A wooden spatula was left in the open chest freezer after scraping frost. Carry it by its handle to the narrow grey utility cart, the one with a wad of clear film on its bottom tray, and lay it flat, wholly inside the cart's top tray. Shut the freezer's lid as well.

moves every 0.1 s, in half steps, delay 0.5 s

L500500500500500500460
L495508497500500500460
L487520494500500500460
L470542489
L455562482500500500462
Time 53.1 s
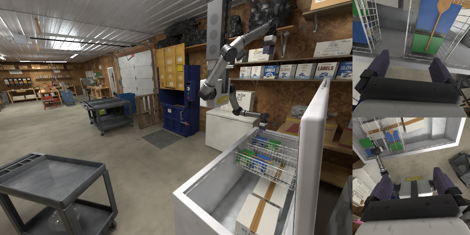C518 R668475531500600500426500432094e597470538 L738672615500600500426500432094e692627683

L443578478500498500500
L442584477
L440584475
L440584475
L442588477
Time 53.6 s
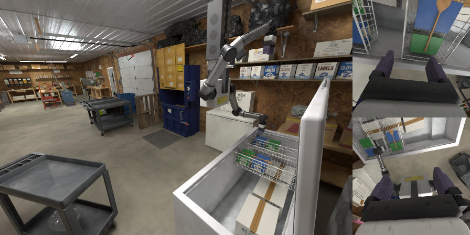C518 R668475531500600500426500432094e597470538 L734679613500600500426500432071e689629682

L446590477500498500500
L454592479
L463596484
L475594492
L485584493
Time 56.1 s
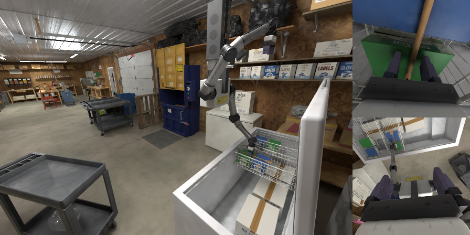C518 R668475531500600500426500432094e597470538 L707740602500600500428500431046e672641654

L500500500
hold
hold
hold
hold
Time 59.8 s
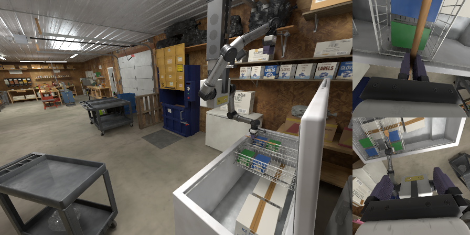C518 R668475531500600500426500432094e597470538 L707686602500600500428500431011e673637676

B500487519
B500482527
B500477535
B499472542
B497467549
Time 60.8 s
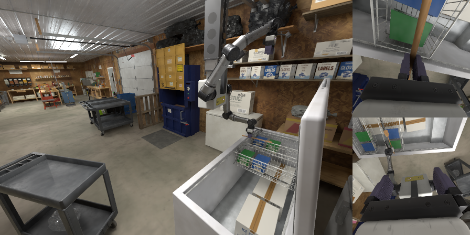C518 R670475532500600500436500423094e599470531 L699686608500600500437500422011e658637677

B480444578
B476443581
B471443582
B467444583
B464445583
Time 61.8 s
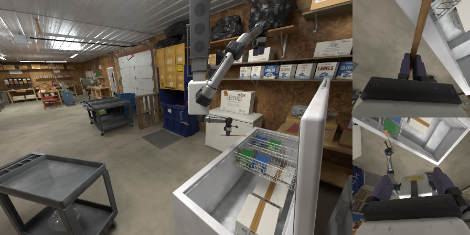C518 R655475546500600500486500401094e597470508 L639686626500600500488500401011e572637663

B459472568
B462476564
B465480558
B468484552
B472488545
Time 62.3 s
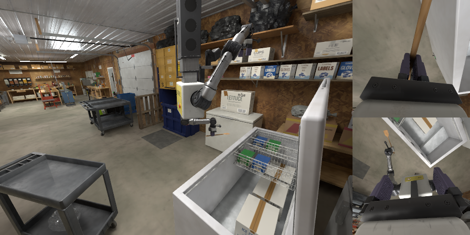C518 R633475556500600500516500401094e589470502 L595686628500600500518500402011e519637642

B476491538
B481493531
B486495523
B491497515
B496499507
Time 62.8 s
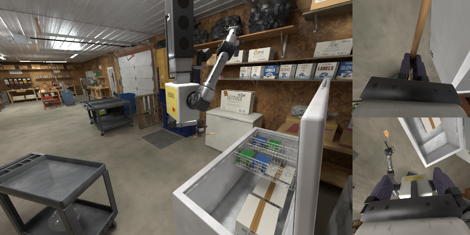C518 R612475566500600500538500407094e581470502 L558686627500600500539500408011e480637622

B498500504
B495499508
B490497517
B485495525
B480495532
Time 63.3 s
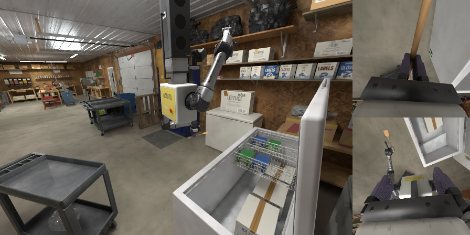C518 R602475569500600500546500411094e576470503 L543686625500600500548500412011e463637612

B474495539
B469494546
B464493553
B459494559
B455496564
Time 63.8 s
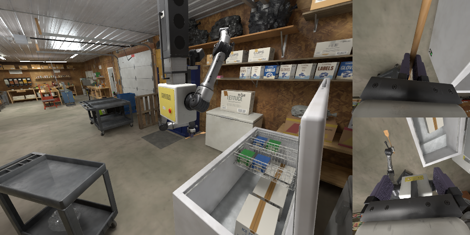C518 R596475572500600500551500414094e574470504 L534686624500600500553500415011e456637607

B450498569
B446501573
B442504577
B440507579
B439511581
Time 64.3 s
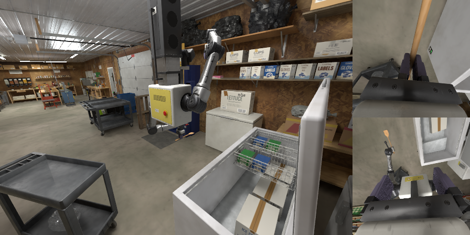C518 R570475577500600500567500426094e563470507 L499686617500600500568500427011e428637587

B438515582
B438519582
B440523582
B443526582
B446529580
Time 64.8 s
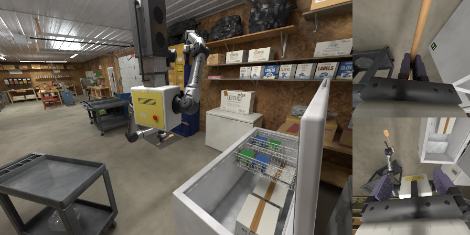C518 R524475579500600500585500448094e539470509 L445686596500600500586500449011e387637548

B450531578
B455532574
B460532570
B465531566
B470530561
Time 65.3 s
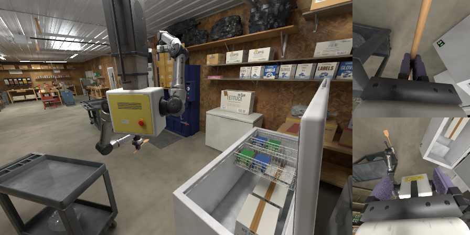C518 R467475571500600500597500477094e504470508 L386686563500600500598500478011e347637499

B474528555
B478525549
B483522542
B488519535
B491514527
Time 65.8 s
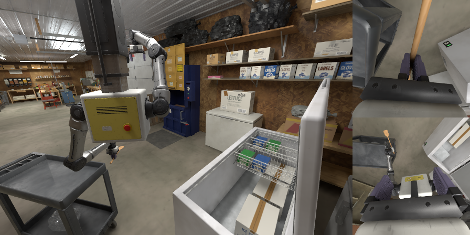C518 R417475557500600500600500503094e468470506 L341686528500600500600500505011e320637453

B493510520
B496506512
hold
hold
hold
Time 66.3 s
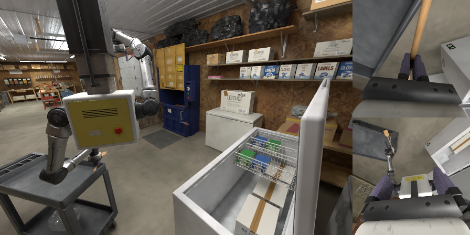C518 R387475545500600500598500520094e444470503 L316686504500600500598500521011e308637425

hold
L498500499
L491500499500496500500
L477502500500488500500
L457504497500478500500
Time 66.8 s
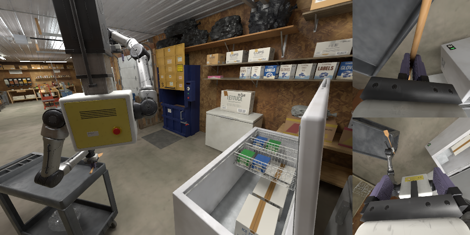C518 R382475543500600500597500523094e439470502 L313686500500600500597500524011e306637419

L441506497500472500500
L430506495500468500500
L428506496502466501500
L428508496502464501500
L428508496500464500500
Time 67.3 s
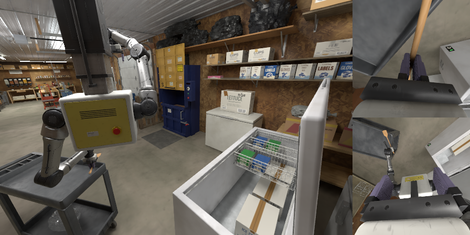C518 R382475543500600500597500523094e439470502 L310686500500600500595500530011e306637419

L427506498499464502500
L427506498499464502500
L429506497500466500500
L429506497502466501500
L428508496501464503500
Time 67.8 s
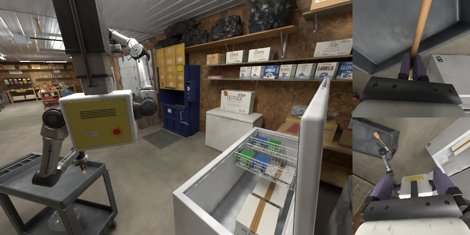C518 R382475543500600500597500523094e439470502 L291688499501600500581500559011e304636418

L427512498499464502500
L427524498500464500500
L429540497502466501500
L439566496502470501500
L453584497499478502500
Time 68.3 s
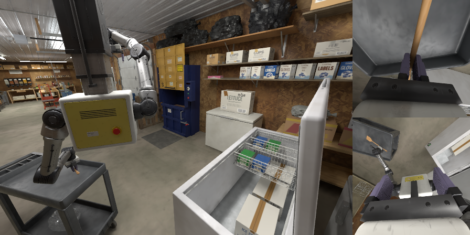C518 R382475543500600500597500523094e439470502 L271690498500600500557500582011e301636422

L471586499499486502500
L487578499
L497558498502498501500
L500534500
L500514500
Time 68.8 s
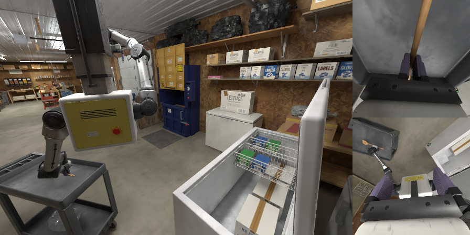C518 R382475543500600500597500523094e439470502 L252702497501600500529500596011e298634431

hold
hold
hold
hold
L500502500
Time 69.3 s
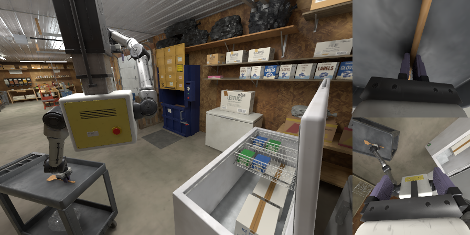C518 R382475543500600500597500523094e439470502 L249718497500600500524499597011e297633442

L499504502
L501506503
L500508500
L501510498
L500510500
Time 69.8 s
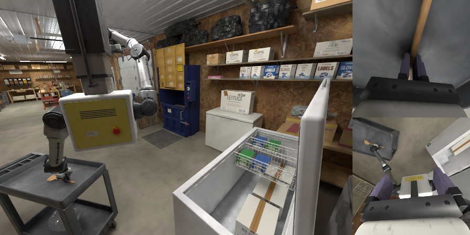C518 R382475543500600500597500523094e439470502 L250718497500600500524500597011e297633442

L500508500499500502500
L500500500500500500500
hold
hold
hold
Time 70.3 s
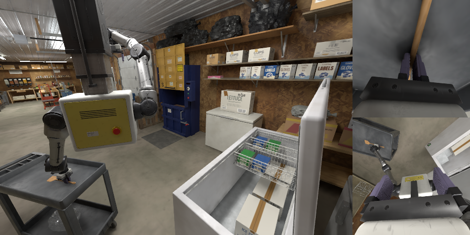C518 R382475543500600500597500523094e439470502 L250720497500600500524499597011e297632444

hold
hold
L500498500
L500498500499500502531
hold
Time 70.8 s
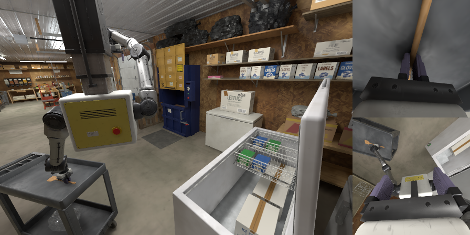C518 R382475543500600500597500523094e439470502 L250720497500600501524499597011e296632444

hold
hold
hold
hold
hold
hold
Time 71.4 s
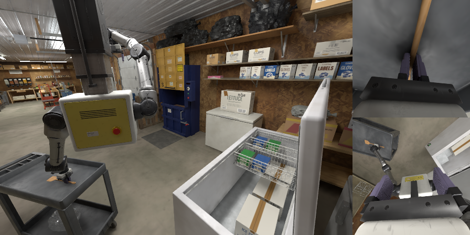C518 R382475543500600500597500523094e439470502 L250720497500600500524500597016e297632444

L500496500
L500484500
L500466500
L500440500
L500416500
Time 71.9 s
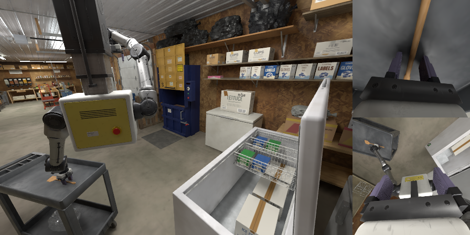C518 R382475543500600500597500523094e439470502 L250720497500600500524500597042e297632444

L500398500
L500392500
L498392499
L500398500
L500412500499500497500
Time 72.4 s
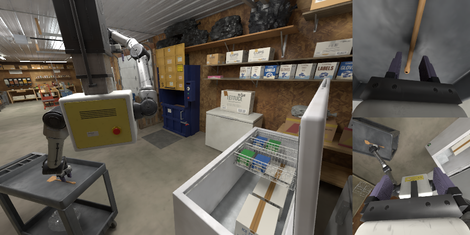C518 R382475543500600500597500523094e439470502 L250710497499600500524500597042e297633439

L499428502
L499446502
L500464500
L500484500
L500496500
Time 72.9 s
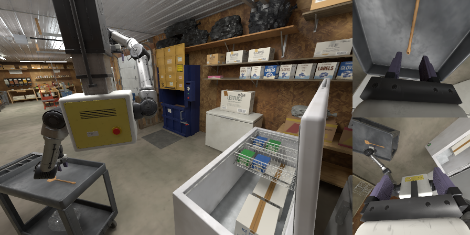C518 R382475543500600500597500523094e439470502 L250681497499600500524500597042e295633428

hold
hold
hold
B501499498
B503496494
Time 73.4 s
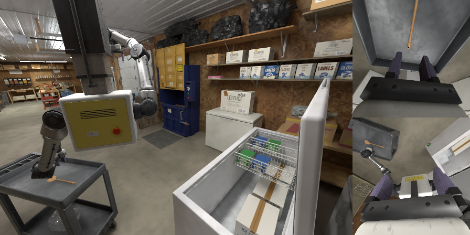C518 R382475543500600500597500523094e439470502 L250671497500600500524500597042e292631427

B504492490
B506488486
B509486482
B511483478
B513479475
B515476471
B518474467
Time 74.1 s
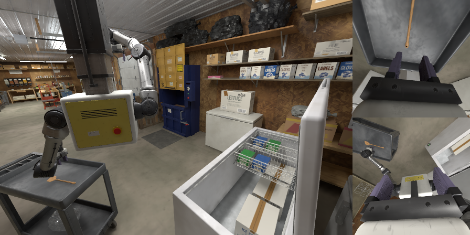C518 R385475545500600500598500521094e442470503 L252671501500600500526500597042e294631431

B521471463
B524468461
B528466457
B532464455
B535462452
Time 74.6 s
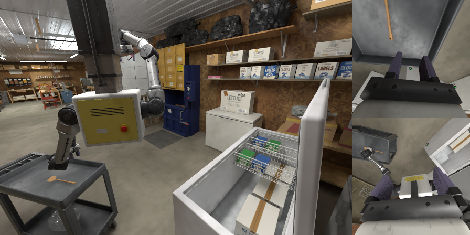C518 R403475554500600500599500512094e457470507 L267671521500600500534500594042e302631448

B538461450
B543460446
B547460445
B551459443
B555460441
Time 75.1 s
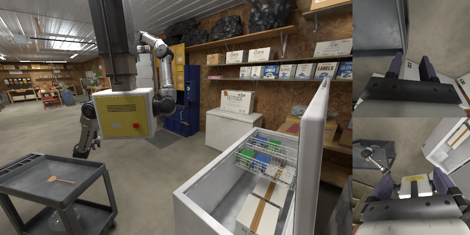C518 R437475569500600500600500497094e482470514 L297671558500600500548500588042e321631480

B559461440
B562463439
B564465439
B567468438
B569471437
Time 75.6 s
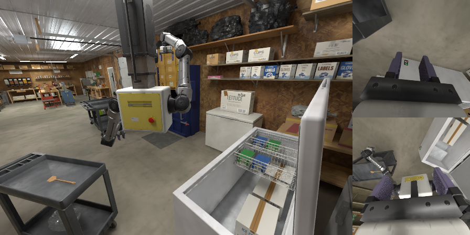C518 R483475586500600500597500477094e517470523 L344671603500600500565500576042e352631522

B570474437
B571478438
B571481439
B570485439
B569489440
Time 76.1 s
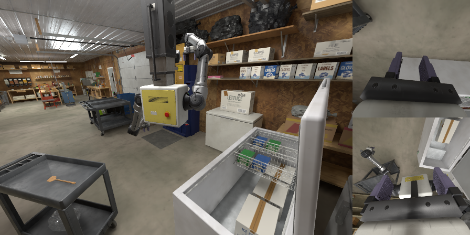C518 R536475602500600500589500455094e554470534 L405671651500600500581500559042e393631571

B567492442
B565495444
B562498445
B559501447
B555503450
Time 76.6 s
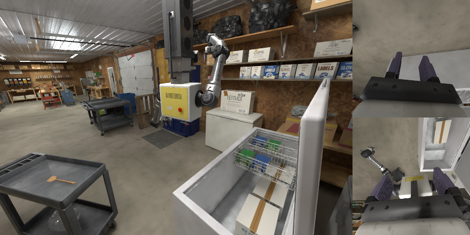C518 R586475613500600500576500435094e588470542 L471671692500600500592500538042e440631616

B551505452
B547507455
B543507458
B539508461
B535509464
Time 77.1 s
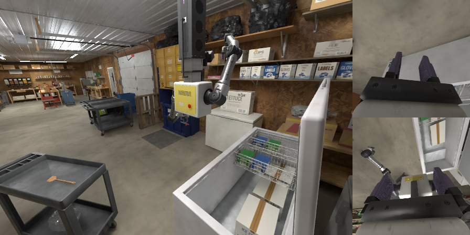C518 R627475619500600500561500421094e613470549 L530671720500600500598500518042e485631652

B531508467
B527508471
B523508475
B519506479
B515505483
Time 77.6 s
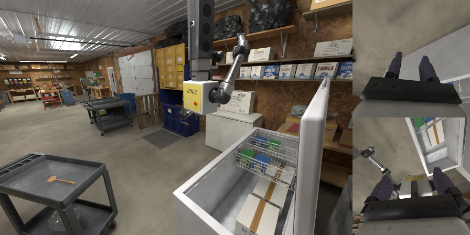C518 R654475619500600500547500412094e629470553 L576671735500600500600500501042e520631677

B511505486
B508503490
B504502495
hold
hold
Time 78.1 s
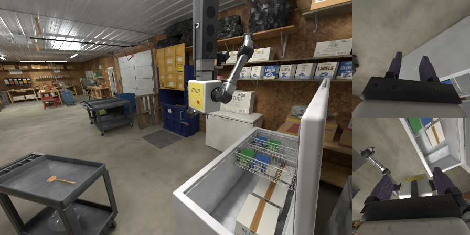C518 R669475618500600500537500407094e637470555 L604671742500600500600500491042e541631689

hold
L503500499
hold
hold
hold
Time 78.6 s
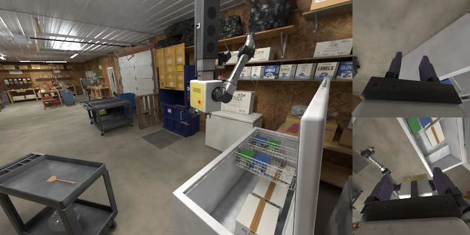C518 R673475618500600500534500406094e639470556 L611671743500600500599500488042e547631693

R509504485498498499460
R521510466497496498460
R535518442493494496460e527506444
R544524424491494495500e531508430
R551526412491492495500e524508426
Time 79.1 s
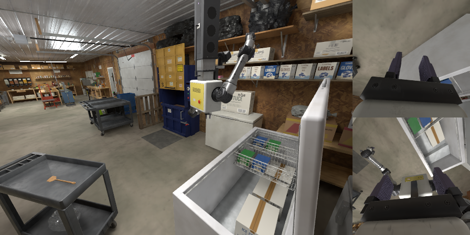C518 R673475618500600500534500406094e639470555 L611671743500600500599500488042e547631693

R551526412490492494500e517508429
R553526413490492494500e517510433
R553526413490492494461e516514435
R552526414490492494500e514516438
R553528413490492494500e513518440
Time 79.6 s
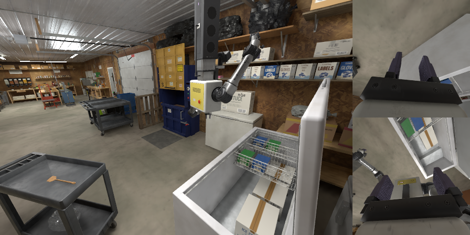C518 R681480604503600495538494408094e644471545 L611671743500600500599500488042e547631693

R553528413490492494500e512518442
R551526412490492494500e510520445
R550524413490492494500e509522447
R552526414490492494500e508524449
R553528413490490494500e508524451
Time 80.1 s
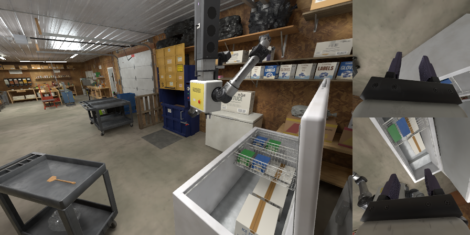C518 R696487580510599486545483412054e648474526 L611671743500600500599500488042e547631693

R553526413490490494500e506524452
R552526414490492494500e505524456
R552526414491492495500e506526459
R553526413490492494500e505528461
R553526413490492494500e504526463
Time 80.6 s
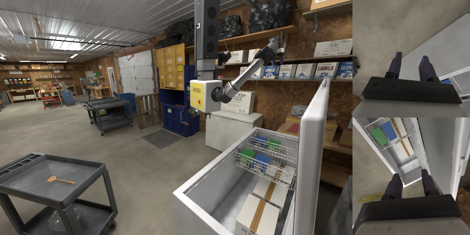C518 R710494556517596478551473418046e651480511 L611671743500600500599500488042e547631693

R553526413490492494500e505526465
R553528413490492494500e510536464
R552528414490492494500e513542466
R552528414491492492500
R551536419492492493500
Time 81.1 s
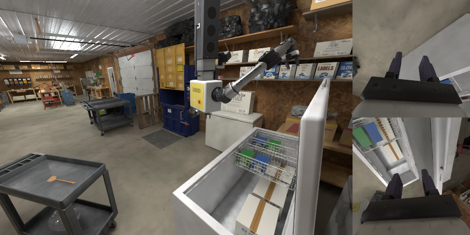C518 R724502532524593471555463425046e653487499 L611671743500600500599500488042e547631693

R550546425493494496500e517546473
R543556437495496497500 L499500502
R536560452495498497500
R528556465
R521546477e513536487
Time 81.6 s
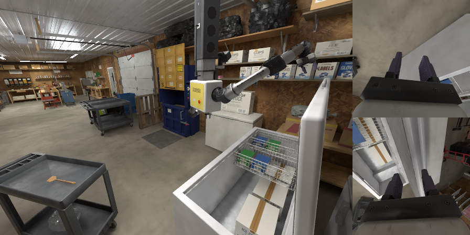C518 R738509508532589466559454434046e656496490 L611671743500600500599500488042e547631693

R513530487
R507520492
R505508496
hold
hold
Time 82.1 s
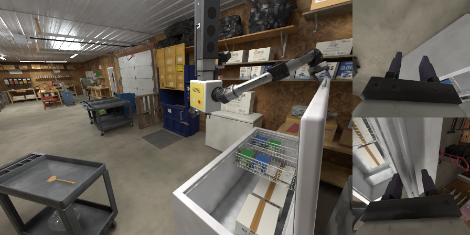C518 R749524495534586463559450437046e659507484 L611671744500600500599500488042e547631693

R500500500500500500460
R500500500500500500460
R500500500500500500460
hold
hold
hold
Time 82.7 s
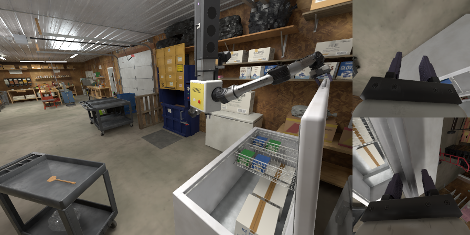C518 R750528493534586463559450437046e661511483 L611671744500600500599500488042e547631693

R500500500500500500460
R500500500500500500465
hold
hold
hold
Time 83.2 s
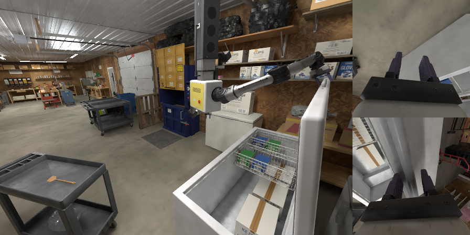C518 R750528493534586463559450437039e661511483 L611671744500600500599500488042e547631693

hold
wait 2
R489502510
R480504521
R462508540
R443514559
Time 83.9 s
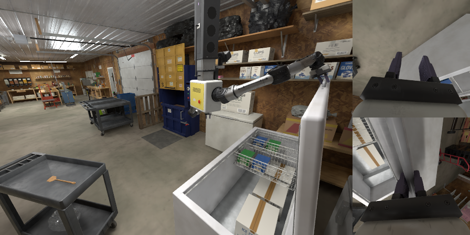C518 R750528493534586463559450437016e661511483 L611671743500600500599500488042e547631693

R431520573502498501500
R424524580502498501500e483500482
R422530583e486496489
R422534583499500502500e493496496
R424538580e500498500
